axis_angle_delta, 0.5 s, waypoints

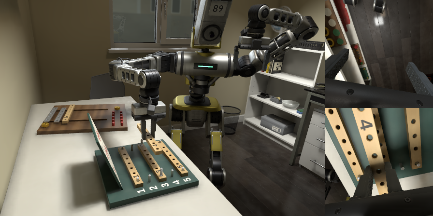R 535 -243 97, -1 0 -100, 40 -92 0, 23. L 306 153 321, 0 0 -100, 0 100 0, 110. Base. Camera 1288 -175 486, -94 -3 -35, -4 100 4

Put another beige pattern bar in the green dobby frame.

right position: 4.2 4.9 0.0; rotation: 0.05 -0.13 0.99 1.6; gripper: 0.0
left rotation: -0.79 0.61 -0.03 0.1
base: 0.0 0.0 0.0
